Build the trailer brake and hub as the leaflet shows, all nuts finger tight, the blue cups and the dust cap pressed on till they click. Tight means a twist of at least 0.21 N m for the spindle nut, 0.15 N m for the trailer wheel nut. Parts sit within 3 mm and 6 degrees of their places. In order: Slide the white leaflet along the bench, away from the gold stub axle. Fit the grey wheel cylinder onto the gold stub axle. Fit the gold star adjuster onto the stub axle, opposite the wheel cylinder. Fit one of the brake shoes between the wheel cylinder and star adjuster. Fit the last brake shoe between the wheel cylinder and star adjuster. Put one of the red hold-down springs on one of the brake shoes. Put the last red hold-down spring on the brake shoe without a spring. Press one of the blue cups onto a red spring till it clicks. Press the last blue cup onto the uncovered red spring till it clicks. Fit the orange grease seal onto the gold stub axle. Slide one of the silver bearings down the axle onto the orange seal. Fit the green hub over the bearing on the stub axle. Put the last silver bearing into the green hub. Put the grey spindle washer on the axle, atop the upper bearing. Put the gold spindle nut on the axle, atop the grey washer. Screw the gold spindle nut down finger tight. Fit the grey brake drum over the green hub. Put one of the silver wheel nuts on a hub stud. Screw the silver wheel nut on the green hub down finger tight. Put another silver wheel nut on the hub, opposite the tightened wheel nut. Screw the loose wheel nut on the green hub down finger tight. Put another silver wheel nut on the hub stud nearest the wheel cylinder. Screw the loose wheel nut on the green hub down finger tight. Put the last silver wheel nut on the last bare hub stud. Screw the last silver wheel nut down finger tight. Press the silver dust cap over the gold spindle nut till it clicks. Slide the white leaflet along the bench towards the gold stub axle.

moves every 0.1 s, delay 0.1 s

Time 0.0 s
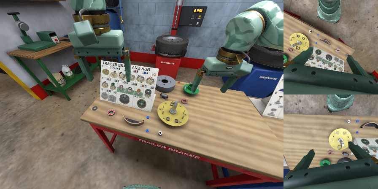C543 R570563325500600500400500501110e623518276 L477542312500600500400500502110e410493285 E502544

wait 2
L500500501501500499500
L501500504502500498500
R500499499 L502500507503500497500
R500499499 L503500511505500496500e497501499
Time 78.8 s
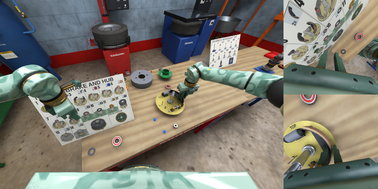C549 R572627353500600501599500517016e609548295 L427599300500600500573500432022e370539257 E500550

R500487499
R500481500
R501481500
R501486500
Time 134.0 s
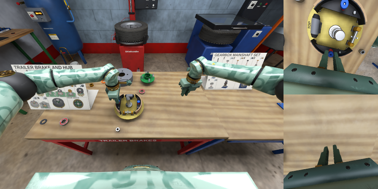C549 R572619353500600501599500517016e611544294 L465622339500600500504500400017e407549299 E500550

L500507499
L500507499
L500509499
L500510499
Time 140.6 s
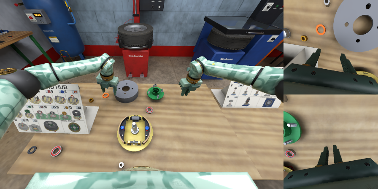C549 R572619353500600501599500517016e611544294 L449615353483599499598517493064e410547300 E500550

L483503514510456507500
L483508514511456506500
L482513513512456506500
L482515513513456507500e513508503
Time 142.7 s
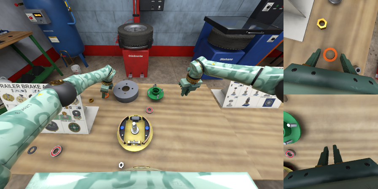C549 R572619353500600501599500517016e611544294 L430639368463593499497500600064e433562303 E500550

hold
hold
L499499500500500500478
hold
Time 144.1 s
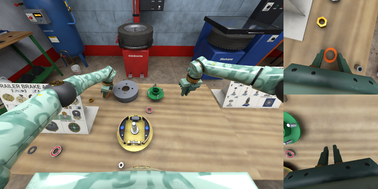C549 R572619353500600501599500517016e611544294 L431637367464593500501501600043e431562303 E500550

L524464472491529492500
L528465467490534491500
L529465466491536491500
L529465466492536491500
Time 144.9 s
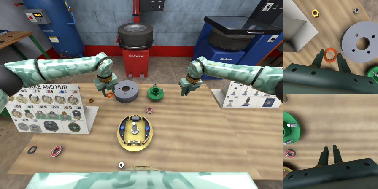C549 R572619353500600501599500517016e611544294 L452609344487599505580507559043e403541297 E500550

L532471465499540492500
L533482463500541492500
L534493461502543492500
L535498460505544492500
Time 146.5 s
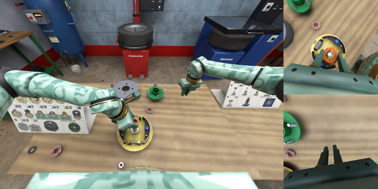C549 R572619353500600501599500517016e611544295 L495604297534593513537500407043e404543298 E500550

L499504500
L499508499
L499511499
L500515499
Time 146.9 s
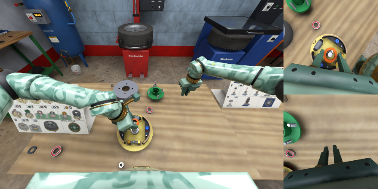C549 R572619353500600501599500517016e611544295 L494607297535593514537500407043e404545297 E500550

L500517499
L500518499e501509499
L499519500e501509499
L499519500
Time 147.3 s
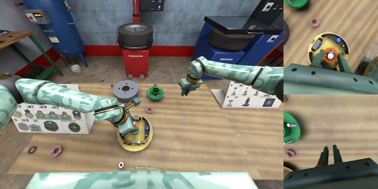C549 R572619353500600501599500517016e611544294 L494614297535593514537500407045e404549297 E500550

L500519499
L500519499501500500505
L500519499
L499519499
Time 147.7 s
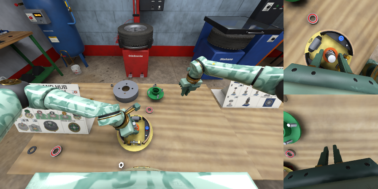C549 R572619353500600501599500517016e611544294 L494621297535593514537500407047e405554296 E500550

L499518499
L500510500
L500504499
hold
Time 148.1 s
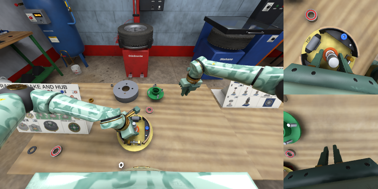C549 R572619353500600501599500517016e611544294 L494628297535592515537501407048e405558295 E500550

hold
L499502499500500500511
hold
hold
hold
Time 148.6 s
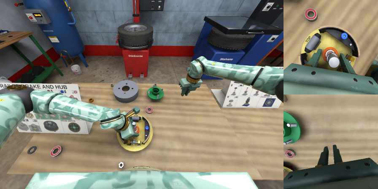C549 R572619353500600501598500517016e611544294 L494628297536592515537501407058e405559295 E500550

L500491499
L500477499
L500464500
L501456500e499470507
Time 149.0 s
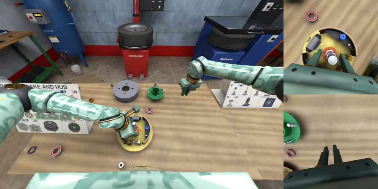C549 R572619353500600501599500517016e611544294 L494626297536592515537501407058e405556295 E500550

L501456500
L501463500
L500475500
L500489500
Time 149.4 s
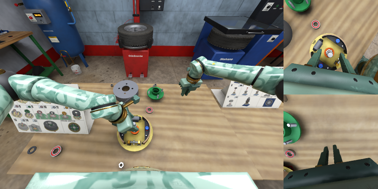C549 R572619353500600501599500517016e611544294 L494607297535592515537501407058e404545297 E500550

hold
hold
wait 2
L501500500
hold
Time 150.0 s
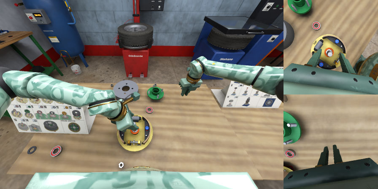C549 R572619353500600501599500517016e611544294 L494604297535592515537501407058e404543297 E500550

hold
hold
R505494486 L507497513498500504506
R512488472 L515496526497500508500
R518484462 L521501533496500510500
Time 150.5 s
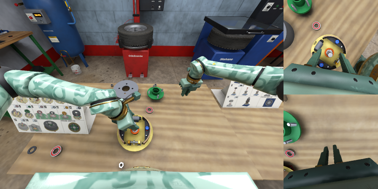C549 R573618351500600501598500517016e613543293 L496604299534593514537500407065e406542299 E500550

R519483457 L522510535496500510500
R518482456 L520520535496500510500
R517482455 L518528533497500509500
R518482455498500500500 L517532532497500509500
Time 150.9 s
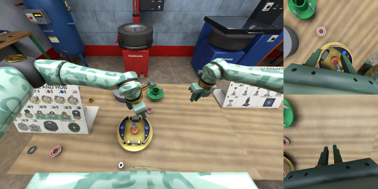C549 R580611334500600502598500517016e626539280 L504608314520598507537499407064e422540306 E500550

R519482455 L517532531497500509500
R519482455 L517532530498500509500
R518482456 L516532529498500508500
R515485462 L513530523499500506500
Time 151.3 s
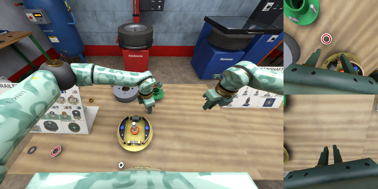C549 R588604316500600501598500517016e636536262 L511621328506600501537499407064e441546308 E500550

R511488471 L508526515500500504500
R506493483 L503515508
L500506503
hold
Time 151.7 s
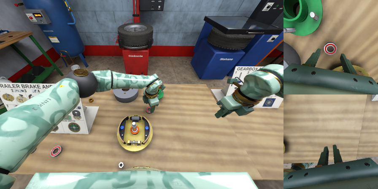C549 R593599304500600501598500517016e641536249 L515632335500600499537499407064e454552306 E500550

hold
hold
hold
hold
R501500499
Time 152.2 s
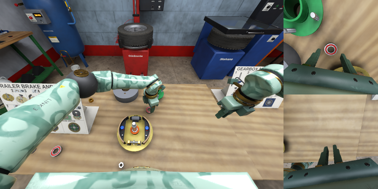C549 R594599304500600500598500517016e641536249 L516632335500600500537500407064e454552306 E500550

hold
hold
R500499500
hold
L500505500500499501500
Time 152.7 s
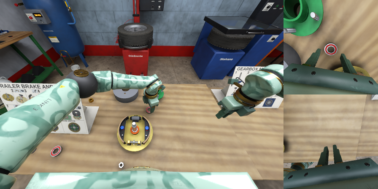C549 R594599304500600500598500517016e641536248 L516632335500600500537500407064e454552306 E500550

L501516500
L501522499
L500522500
L500516500
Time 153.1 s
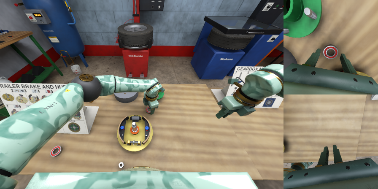C549 R594599304500600500598500517016e641536248 L516639335499600500538500407064e456556305 E500550

L500508499
hold
hold
L499499500500500500460
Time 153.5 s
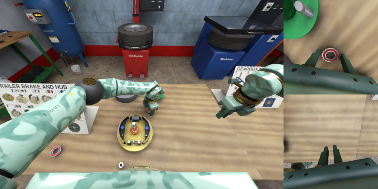C549 R594599304500600500598500517016e641536249 L516642335499600500538500407064e457559304 E500550

L500499500500500500460
L500499500500500500460
L500499500500500500490
L500499500500500500490
L500499500500500499490
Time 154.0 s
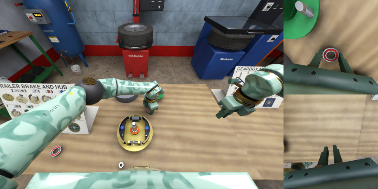C549 R594599304500600500598500517016e641536248 L516642335499600500538500407049e458558304 E500550

hold
hold
hold
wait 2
L497483496
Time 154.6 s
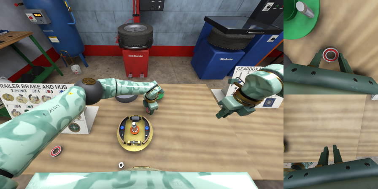C549 R594599304500600500598500517016e641536248 L516642335500600500538500407049e457559304 E500550

L495467491
L490458484
L486457477
L484456473
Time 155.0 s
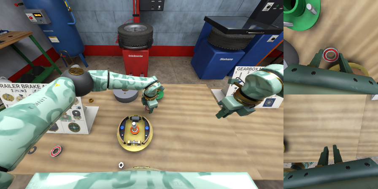C549 R594599304500600500598500517016e641536248 L513629330500600501538500407049e450551307 E500550

L483456472
L482457471
L482458471
L481460469
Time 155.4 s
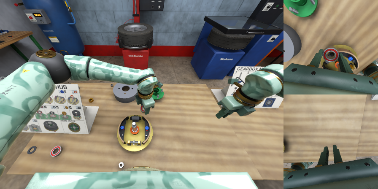C549 R594599304500600500598500517016e641536248 L506611319500600501538500407049e438538308 E500550

L480464467
L477476462
L476491460
L481509469
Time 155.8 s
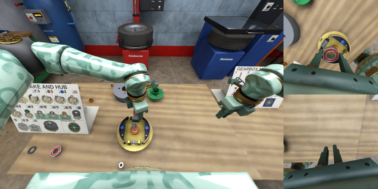C549 R594599304500600500598500517016e641536249 L497599304500600501538501407049e428529307 E500550

L489520482
L496516492
L499506497
hold
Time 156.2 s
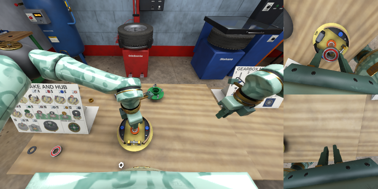C549 R594599304500600500598500517016e641536248 L493605297499600500538500407049e424532306 E500550

hold
L500501499
L500504498
L500509498500500501500
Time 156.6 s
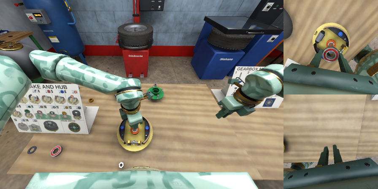C549 R594599304500600500598500517016e641536249 L493605297500600500538500407049e424532306 E500550

L500513499
L500516499
L499518500
L499520499
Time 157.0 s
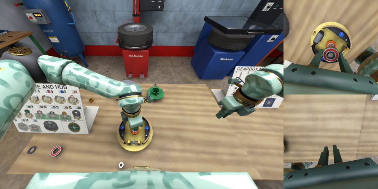C549 R594599304500600500598500517016e641536248 L493611297499600500538500407049e425535306 E500550

L500521499
L500521499
L499521499
L499520499
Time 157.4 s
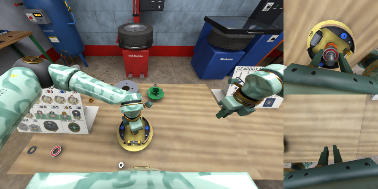C549 R594599304500600500598500517016e641536248 L493621297499600500538500407049e426541306 E500550

L499519499
L499512499
hold
hold
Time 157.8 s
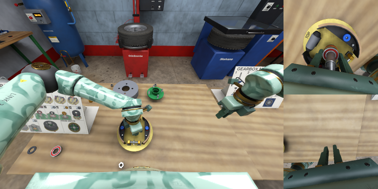C549 R594599304500600500598500517016e641536248 L493627297499600500538500407049e427546306 E500550

L499500499500500500510
L499500499500500500509
hold
hold
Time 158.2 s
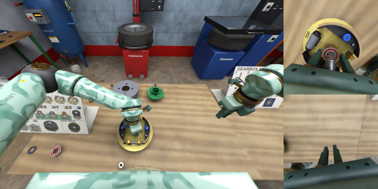C549 R594599304500600500598500517016e641536248 L493627297499600500538500407058e427546306 E500550

L500492500
L500479500
L500467500
L501459500
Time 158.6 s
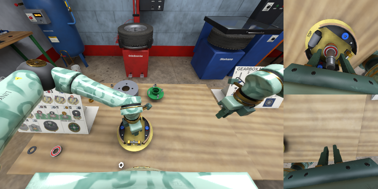C549 R594599304500600500598500517016e641536248 L493623296499600500538500407058e426544306 E500550

L500460500
L500466500
L500477500
hold
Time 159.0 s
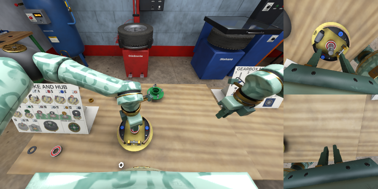C549 R594599304500600500598500517016e641536249 L493607297499600500538500407058e424534306 E500550

L500498499
hold
hold
R488503512500504500540 L484495501500495500500
R475506524500508500540 L466491503500489500500
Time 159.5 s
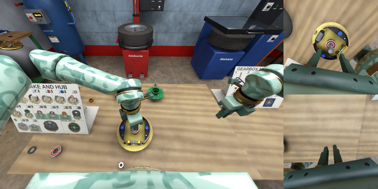C549 R594599304500600500599500517016e641536249 L492605297499600500538500407058e424532306 E500550

R466508533500510500540e484498549 L451492505500484500500
R463509536500511500519e479500551 L445495504500481500500
R463509537500512500500e474503551 L443496503500480500500
R463510537501512500500e471504548 L443496503500480500500
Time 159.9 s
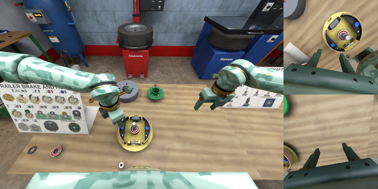C549 R582603316500600499600500504073e634536267 L475602298499600500556500417058e405530298 E500550

R463510538501512500500 L442497504500480501500
R463510539501512500500 L442497504499480501500
R463509538501512500500 L442496504500480501500
R463509538501512500500 L442496503500481501500
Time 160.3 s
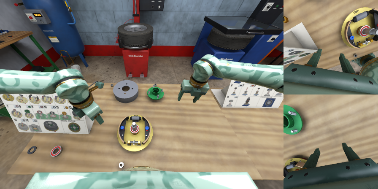C549 R564607334500600499599500484073e620538287 L448600300500600500580500440058e383530280 E500550

R463510538501512501500 L442497503500481501500
R463510538501512501500 L443497504500481500500
R463510538501512500500 L450497504500483501500
R463509538501512500500 L460498502500486501500
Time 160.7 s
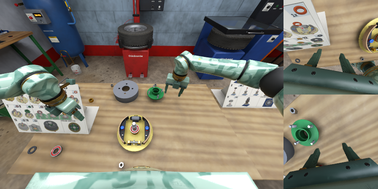C549 R549611348499600499595500469073e602543300 L427599301501600500592499461058e370532257 E500550

R463510538501512500500 L477499501500492501500
R465510537501512500500
R472514530501510500500
R480515522501507500500
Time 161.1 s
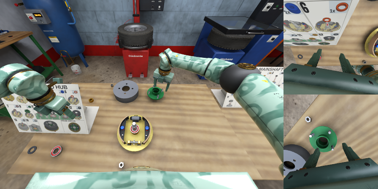C549 R532616365499600499587500451073e578547308 L416599301500600500596500473058e367534249 E500550

R490510511
hold
R501500501
hold
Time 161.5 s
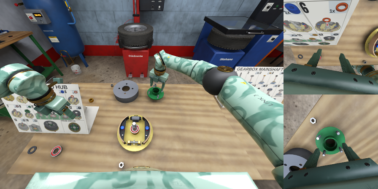C549 R528620369499600499585500447073e566550309 L416599301500600500596500473058e367534249 E500550

hold
R499511500501500499500
R499521500
R499526499
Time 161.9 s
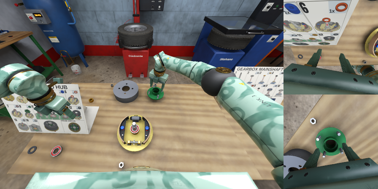C549 R528621370500600500585500447073e565551309 L416599301500600500596500473058e367534249 E500550

R500522500
R500513499
R501504499
hold
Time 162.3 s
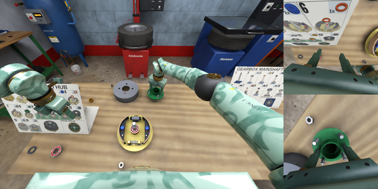C549 R527630369500600500585500447073e561556308 L416599301500600500596500473058e367534249 E500550

R500500500501500500460
R500499500501500500460
R500499500500500500460
R500499500500500500490
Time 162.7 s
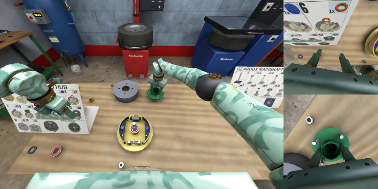C549 R527630369500600501585500447059e562556308 L416599301500600500596500473058e367534249 E500550

R500499500500500500490
R500499500500500500490
hold
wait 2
R500483492
